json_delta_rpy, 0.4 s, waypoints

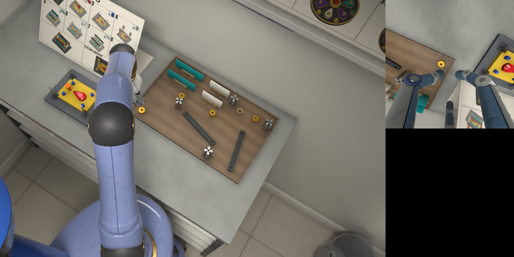R 469 292 972, 2 1 -100, 11 99 1, 63, tips 0 -21 146, 16 12 147, -67 39 147. Base. Camera 38 -134 2079, 38 16 -91, 53 -84 7

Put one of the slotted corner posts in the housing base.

{"arm": {"position": {"x": 69.5, "y": -136.5, "z": -5.5}, "rotation": {"roll": -0.4, "pitch": -1.0, "yaw": -0.9}, "thumb": {"thumb_x": 0.0, "thumb_y": 0.0, "thumb_z": -0.4}, "index": {"index_x": -0.1, "index_y": 0.0, "index_z": 0.0}, "middle": {"middle_x": -0.3, "middle_y": 0.1, "middle_z": -0.1}}}
